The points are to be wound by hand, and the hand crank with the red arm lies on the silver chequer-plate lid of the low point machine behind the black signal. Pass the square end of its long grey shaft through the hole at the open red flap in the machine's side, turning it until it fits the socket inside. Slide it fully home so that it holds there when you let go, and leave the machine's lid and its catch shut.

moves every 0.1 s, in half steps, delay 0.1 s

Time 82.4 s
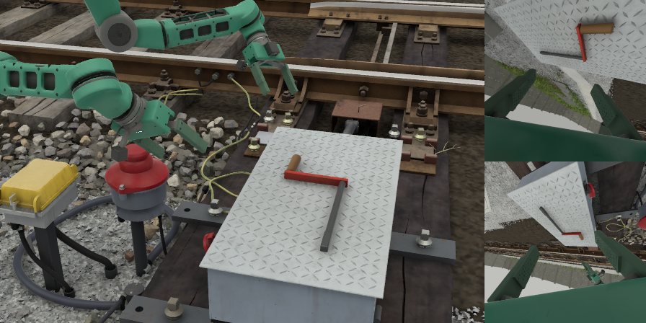C528 R470642533554574540419535546104e358601561 L528657649536566434572525564104e417613656

hold
R500506500 L500506500
R500518500e500518500 L500518500e500518500
R500536500e500536500 L500536500e500536500
R500552500e500548500 L500552500e500548500
R500558500e500548500 L500558500e500548500
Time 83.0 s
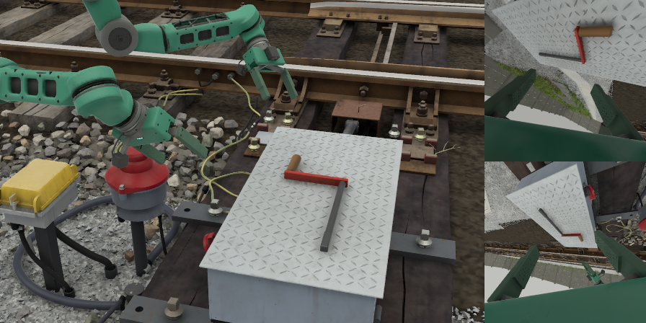C528 R470647533554574540418535546104e358604561 L528662649535566434572525564104e417616656

R500554500e500546500 L500554500e500546500
R500548500e500546500 L500548500e500546500
R500542500e500546500 L500542500e500546500
R500534500e500546500 L500536500e500546500
R500522500e500534500 L500522500e500536500
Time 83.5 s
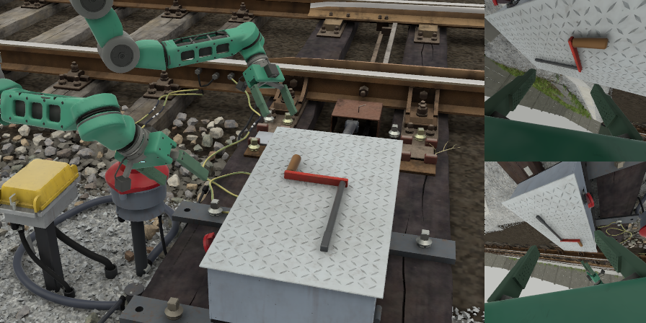C528 R470659533554574540418535546104e358615561 L528674649535566434572525564104e417628656

hold
hold
R500500500
hold
hold
B500501499
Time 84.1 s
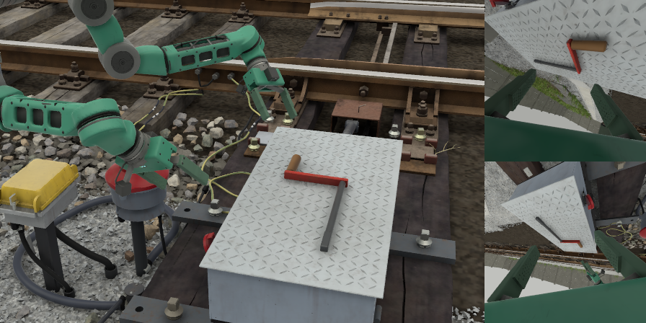C528 R470661533554574540419535546104e358619561 L528676649536566434572525564104e417632656

B501506496
B503513492
B505523486
B506531480
B508540474
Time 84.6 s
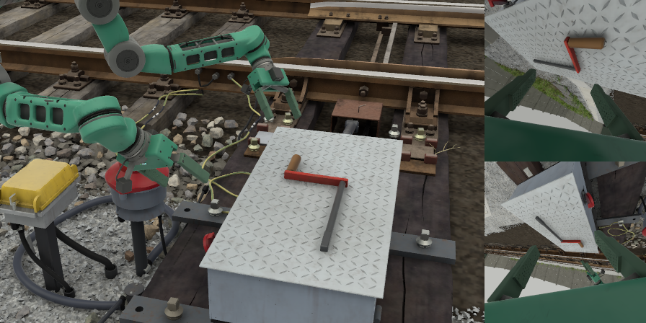C528 R471660536556574539420535549104e360619567 L532676650534566433574526562104e421632660

B509547470
B511553466
B513558462
B514563459
B515568456
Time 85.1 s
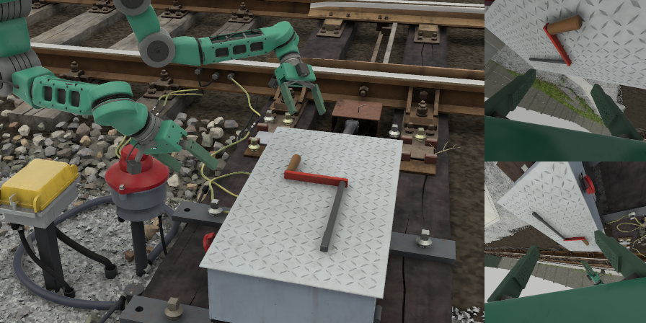C528 R477661554560573531427535559104e372619601 L553676659524566429582526551104e446632685

B515570455
B516571454
B516571454
B516570454
B516569454
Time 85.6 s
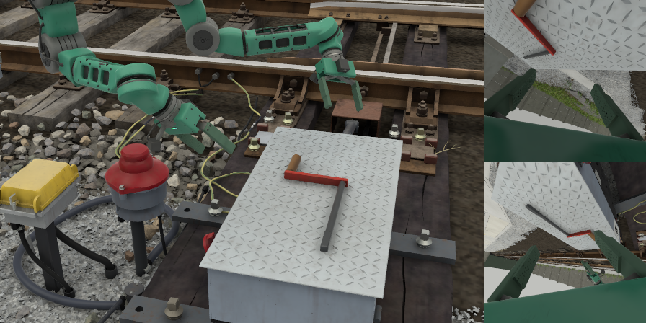C528 R487661572564573522437535569104e387619631 L578676665513566426589525539104e472632704

B515565458
B513562460
B512556464
B511550467
B509544471
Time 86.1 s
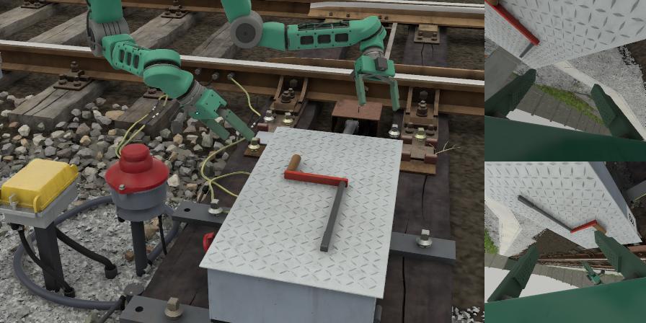C528 R500661590567573511449535578104e414619666 L605676667501566425594525524104e510632724

B507537476
B506528482
B504519488
B502511493
hold
